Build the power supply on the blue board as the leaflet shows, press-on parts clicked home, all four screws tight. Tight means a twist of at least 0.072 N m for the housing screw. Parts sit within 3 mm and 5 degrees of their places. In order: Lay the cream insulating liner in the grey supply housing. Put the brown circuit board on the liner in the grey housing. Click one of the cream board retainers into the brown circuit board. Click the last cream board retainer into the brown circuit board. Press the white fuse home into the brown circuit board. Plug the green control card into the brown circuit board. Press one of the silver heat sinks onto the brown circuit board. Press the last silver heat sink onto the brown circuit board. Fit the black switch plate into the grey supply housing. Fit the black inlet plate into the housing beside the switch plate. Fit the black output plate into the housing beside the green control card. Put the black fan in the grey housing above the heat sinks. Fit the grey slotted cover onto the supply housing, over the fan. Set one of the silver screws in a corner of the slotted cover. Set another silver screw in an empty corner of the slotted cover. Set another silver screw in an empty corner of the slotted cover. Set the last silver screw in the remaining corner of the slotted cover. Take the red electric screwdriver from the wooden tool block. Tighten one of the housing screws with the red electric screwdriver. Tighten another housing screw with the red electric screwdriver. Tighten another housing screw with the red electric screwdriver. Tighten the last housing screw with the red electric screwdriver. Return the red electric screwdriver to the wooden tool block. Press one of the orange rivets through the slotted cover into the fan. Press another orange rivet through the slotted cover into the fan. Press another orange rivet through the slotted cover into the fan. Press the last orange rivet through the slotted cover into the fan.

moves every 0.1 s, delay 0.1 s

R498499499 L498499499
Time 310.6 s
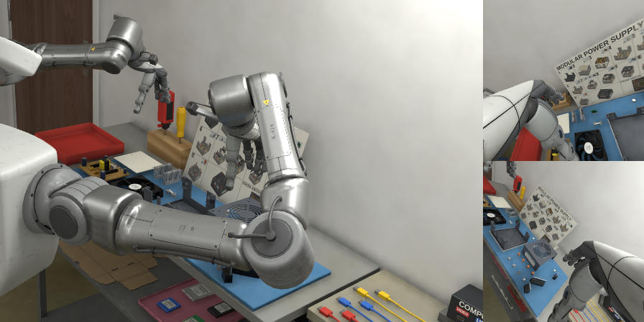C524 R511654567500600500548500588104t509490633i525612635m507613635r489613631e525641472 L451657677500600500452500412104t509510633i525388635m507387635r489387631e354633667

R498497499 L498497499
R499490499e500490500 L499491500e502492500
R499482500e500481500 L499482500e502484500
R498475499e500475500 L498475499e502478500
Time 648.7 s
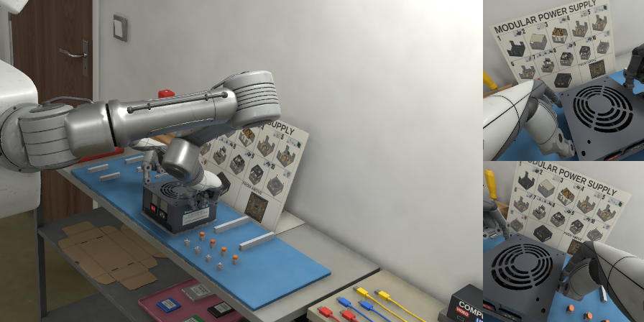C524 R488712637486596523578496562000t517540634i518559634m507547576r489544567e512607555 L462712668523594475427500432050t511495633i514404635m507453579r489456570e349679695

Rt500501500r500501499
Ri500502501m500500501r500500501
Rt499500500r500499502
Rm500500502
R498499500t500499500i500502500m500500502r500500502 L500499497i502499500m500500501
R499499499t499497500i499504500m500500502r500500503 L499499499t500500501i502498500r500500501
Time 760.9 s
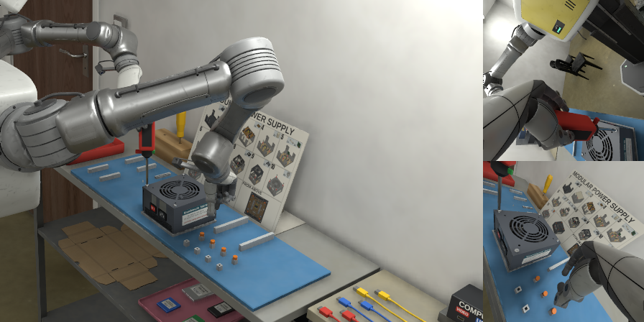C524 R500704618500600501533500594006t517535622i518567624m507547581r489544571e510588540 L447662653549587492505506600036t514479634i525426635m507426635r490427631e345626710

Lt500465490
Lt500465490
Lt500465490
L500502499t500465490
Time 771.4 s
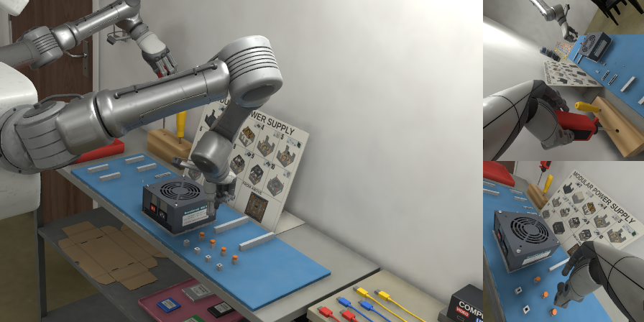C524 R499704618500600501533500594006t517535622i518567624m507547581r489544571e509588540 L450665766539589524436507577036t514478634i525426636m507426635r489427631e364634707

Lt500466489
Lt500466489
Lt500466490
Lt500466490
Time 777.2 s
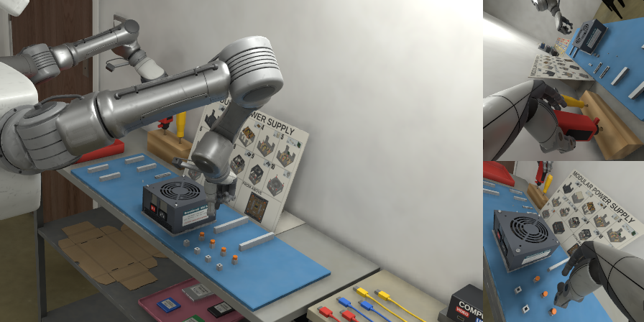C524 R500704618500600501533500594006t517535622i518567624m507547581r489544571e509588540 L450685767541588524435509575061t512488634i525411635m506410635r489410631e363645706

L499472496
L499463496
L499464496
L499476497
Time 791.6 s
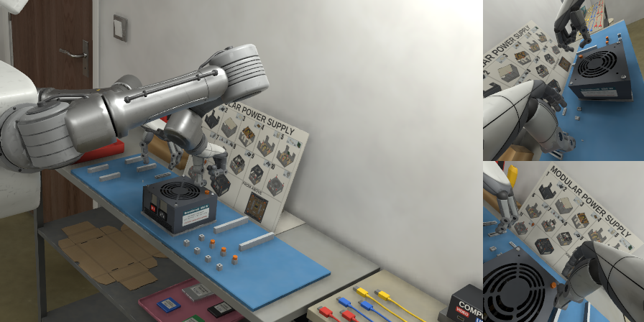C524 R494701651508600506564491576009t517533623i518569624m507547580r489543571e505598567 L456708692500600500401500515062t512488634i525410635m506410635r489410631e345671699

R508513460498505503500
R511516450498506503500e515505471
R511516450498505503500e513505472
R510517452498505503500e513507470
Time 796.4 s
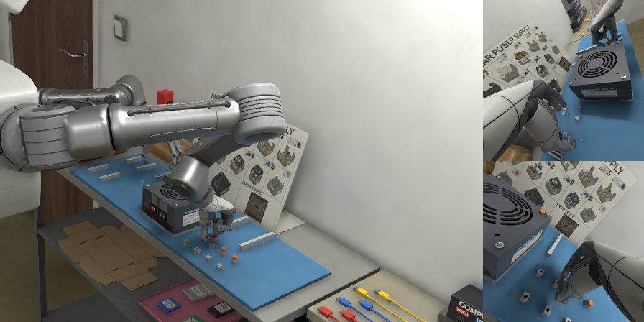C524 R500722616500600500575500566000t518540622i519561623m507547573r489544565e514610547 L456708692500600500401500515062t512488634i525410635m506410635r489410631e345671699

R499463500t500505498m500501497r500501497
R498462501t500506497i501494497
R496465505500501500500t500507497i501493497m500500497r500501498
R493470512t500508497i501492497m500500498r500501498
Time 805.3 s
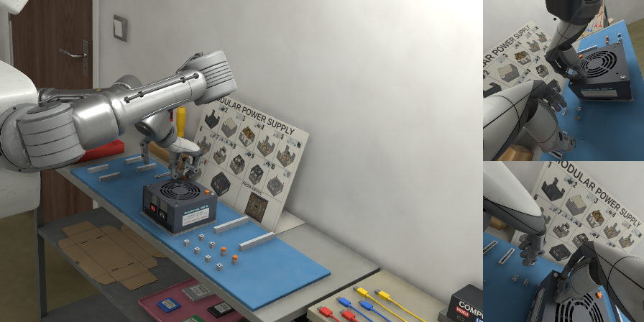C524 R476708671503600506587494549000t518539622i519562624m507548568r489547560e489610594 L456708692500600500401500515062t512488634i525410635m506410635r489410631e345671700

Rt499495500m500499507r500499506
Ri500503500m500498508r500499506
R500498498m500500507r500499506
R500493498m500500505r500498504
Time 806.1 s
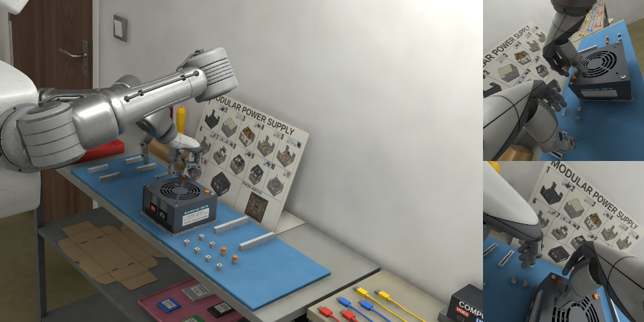C524 R476704671503600506587494549009t517533622i518569624m507547579r489543571e490607593 L456708692500600500401500515062t512488634i525410635m506410635r489410631e345671700

hold
hold
R500499499
hold
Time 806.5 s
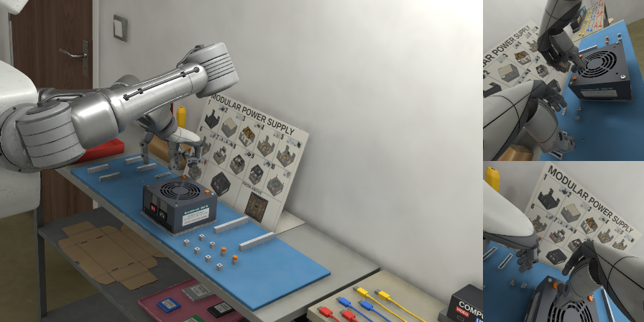C524 R476701671503600506587494549008t517533622i518568624m507547580r489543571e490605592 L456708692500600500401500515062t512488634i525410635m506410635r489410631e345671699

hold
R511502478499498500500t500499500i500501500
R522505458499496500500
R528506448499496501500t500499500e529491463
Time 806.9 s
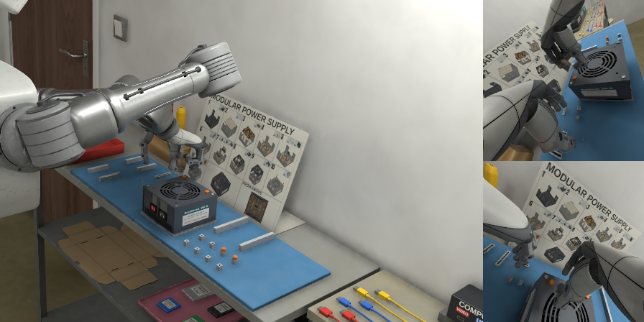C524 R479701666503600505586494550009t517533622i518569624m507547580r489543571e492604590 L456708692500600500401500515062t512488634i525410635m506410635r489410631e345671699

R527506448499496501500e527493462
R526506449498495501500e525494460
R526507450497495501500e523495459
R526507450498495501500
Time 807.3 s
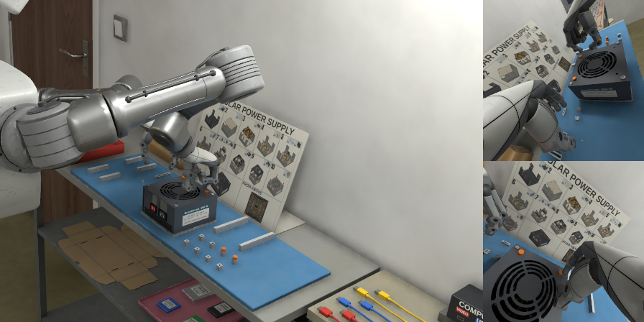C524 R489704644502600505583496556010t517532622i518569624m507547580r489543571e503600573 L456708692500600500401500515062t512488634i525410635m506410635r489410631e345671699

R527507449498495501500
R527507449498496501500
R526506450498496500500
R523507454498496500500
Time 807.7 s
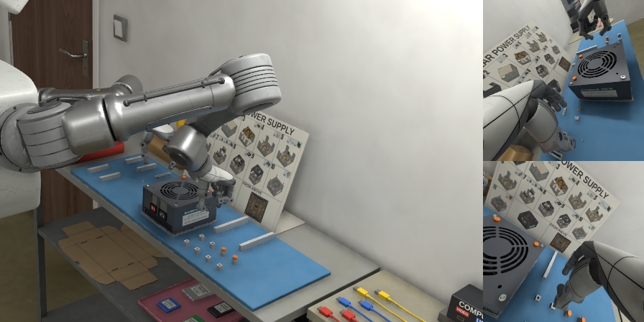C524 R500707623500600502579498562010t517532622i518569624m507547580r489543571e511599553 L456708692500600500401500515062t512488634i525410635m506410635r489410631e344671699

R520510460498496501500e507500465
R514516472
R509521483499499500500
R504525492
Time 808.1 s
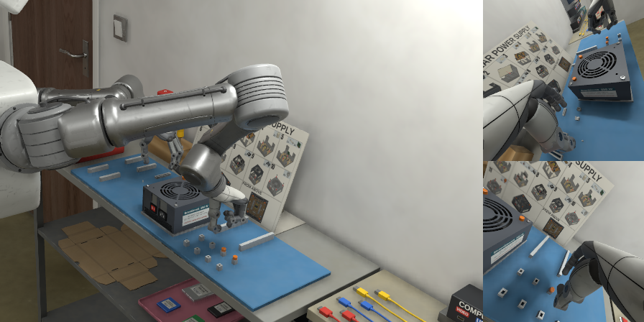C524 R506713608499600500576500565010t517532622i518569624m507547580r489543571e514599537 L456708692500600500401500515062t512488634i525410635m506410635r489410631e345671699

R501525497
R499516499
hold
hold
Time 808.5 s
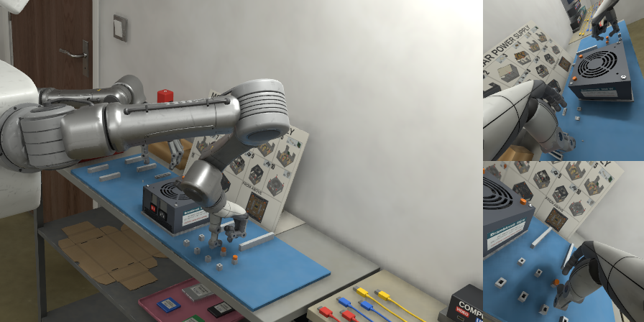C524 R507721607500600500575501566010t517532622i518569624m507547580r489543571e515606538 L456708692500600500401500515062t512488634i525410635m506410635r489410631e345671699

hold
hold
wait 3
R498499500
hold
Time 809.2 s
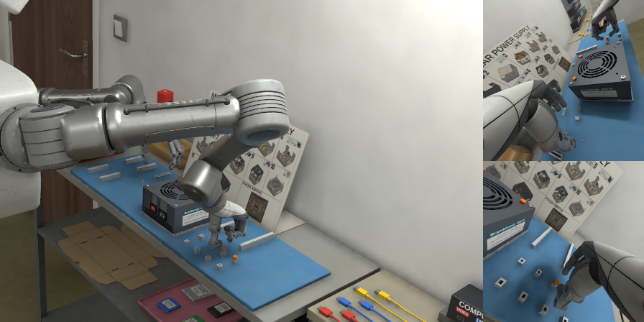C524 R507721607500600500576500566010t517532622i518569624m507547580r489543571e515607538 L456708692500600500401500515062t512488634i525410635m506410635r489410631e345671699

hold
hold
R500506500
R500511500501499500500
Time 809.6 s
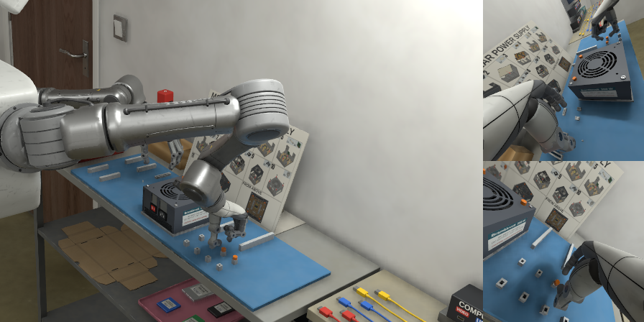C524 R507721607500600500576500566010t517532622i518569624m507547580r489543571e515607538 L456708692500600500401500515062t512488634i525410635m506410635r489410631e345671699

R499513500
R499511500
hold
R499501499
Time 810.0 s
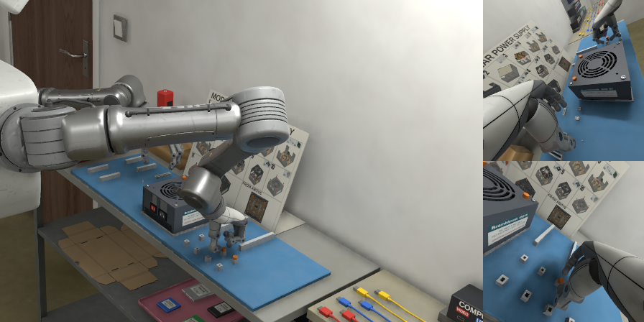C524 R507726608500600500575500566010t517532622i518569624m507547580r489543571e516611539 L456708692500600500401500515062t512488634i525410635m506410635r489410631e345671699

hold
hold
Rt500502500i500498500
Rt501505500i500494500
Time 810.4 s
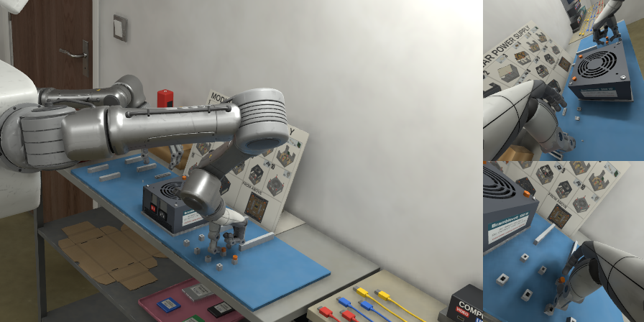C524 R507727608500600501575500566010t517532622i518569624m507547580r489543571e516611539 L456708692500600500401500515062t512488634i525410635m506410635r489410631e345671699

hold
Rt501505500i501494500
Rt501505500i501494500
Rt501505500i501494500
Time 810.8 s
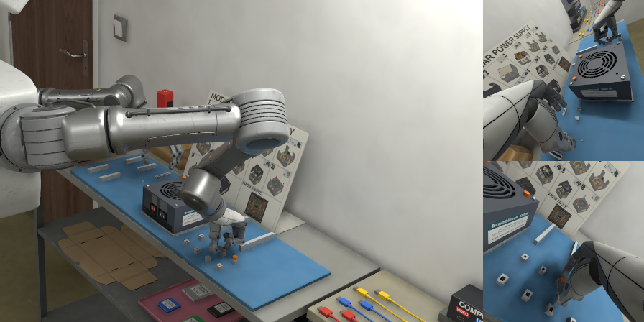C524 R507727608500600501575500566001t517537622i519563624m507547580r489543571e516611539 L456708692500600500401500515062t512488634i525410635m506410635r489410631e345671699

Rt500502499i500497498
Rt501506498i501494496m500500498r500500498
Rt501510496i502490494m500500496r500500497
Rt501511496i502490495r500500497
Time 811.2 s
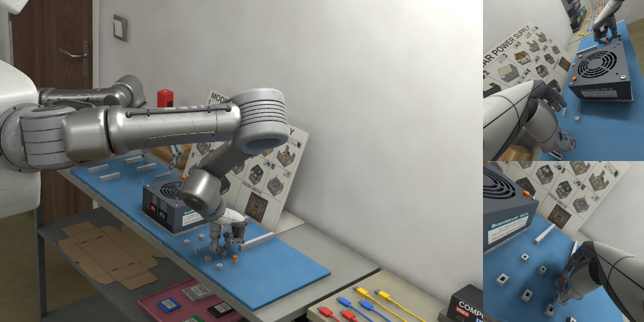C524 R507727608500600501575500566000t518538623i519561624m507547579r489543570e516611539 L456708692500600500401500515062t512488634i525410635m506410635r489410631e345671699

Rt501512496i502490495m500500497r500500497
Rt501508497i501493497m500500497r500500497
Rt500505498i500496498m500500497r500500497
Rt500505498r500501498
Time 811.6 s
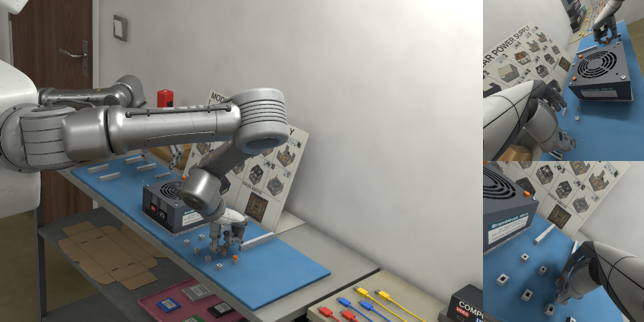C524 R507726608500600501575500566000t518539622i520561624m507547574r489543566e516611539 L456708692500600500401500515062t512488634i525410635m506410635r489410631e345671699

hold
R499496499
R499491499
R499485499
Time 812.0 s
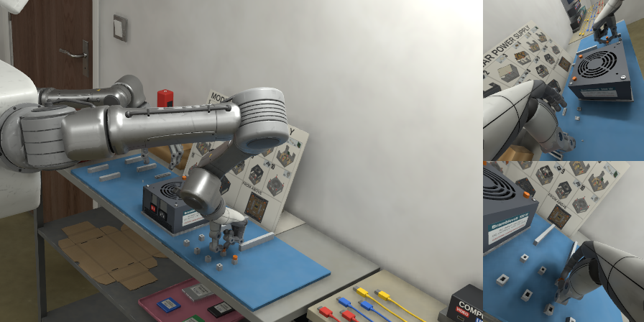C524 R507726608500600501575500566000t518539622i519561623m507547573r489544565e516611539 L456708692500600500401500515062t512488634i525410635m506410635r489410631e345671699

R499480500t500506498i501495498m500501500e497483500
R496475502t500506498m500501498r500501499
R491472506t500504499i501496499r500501498
R479474516500499500500m500501498
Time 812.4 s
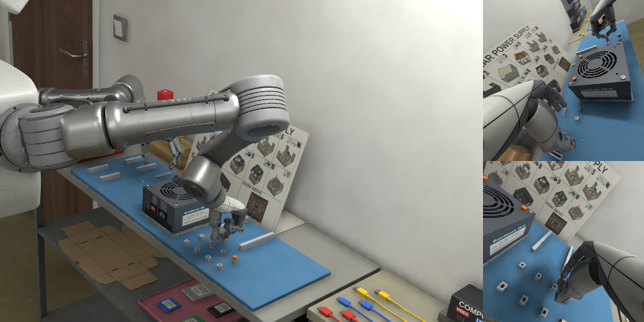C524 R506717609500600501575499566000t518540622i519561624m507548572r489545564e515604538 L456708692500600500401500515062t512488634i525410635m506410635r489410631e345671699

R467478527501497500500t500505498m500500498r500501498
R460481533501497499500t500504498e490493538
R457482534501497499500t500505498i500495497e487493542
R458482533501497500500t501506498i501494497m500501499r500500499e485494541
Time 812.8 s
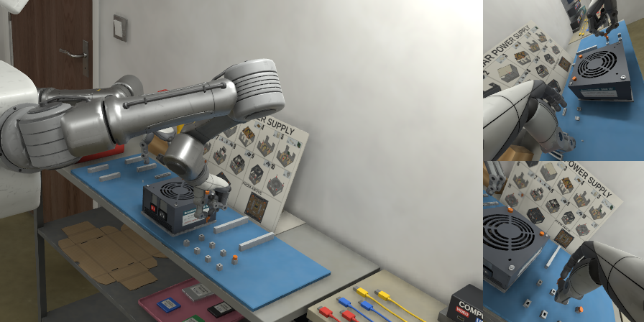C524 R493708620501600502573498569000t518540622i519561624m507548570r489546562e512599547 L456708692500600500401499515062t512488634i525410635m506410635r489410631e345671699

R458483533502497500500t500507497i501493496m500501499e484495540
R459483532502497500500t501508497i502492496m500501499e482495539
R459483532502496500500t501510496i502490495e479495538
R459482533502496500500t501510496m500500499r500501499
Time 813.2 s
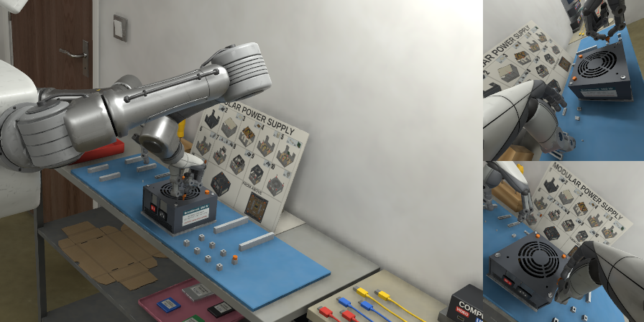C524 R477701635501600504570496572000t518540622i519561624m507549568r489546561e506597564 L456708692500600500401500515062t512488634i525410635m506410635r489410631e345671699

R460483532502497500500t501511496
R463487529502497500500t501510496
R469493524t501510496i502489494
R479502517501498500500
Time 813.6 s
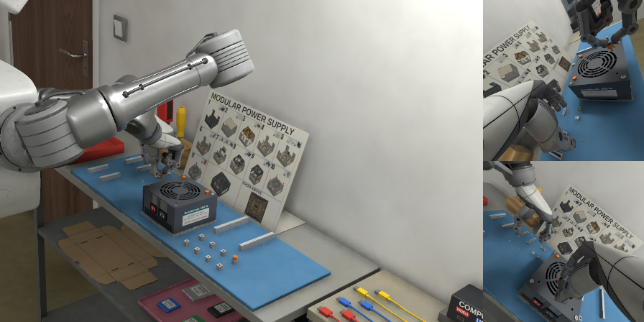C524 R461695649501600506566495575000t518540622i520561624m507549568r489547560e497595579 L456708692500600500401500515062t512488634i525410635m506410635r489410631e345671699

R487513510
R494521503t501509497i501490495
R498523500t501506498i500493497
R500516498501500500500t500504499i499495498
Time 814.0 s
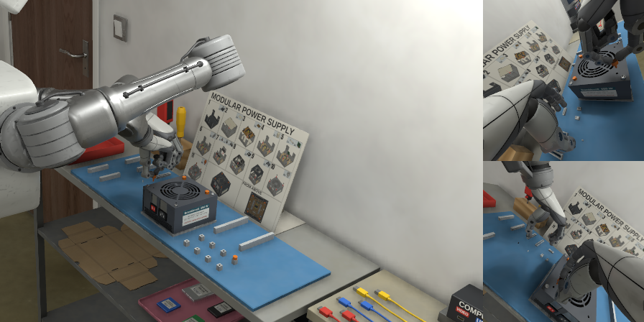C524 R456701654501600506565495575000t518540622i520561624m507549568r489547560e493599587 L456708692500600500401500515062t512488634i525410635m506410635r489410631e345671699

Rm500500501r500499501
hold
Ri501495497
hold
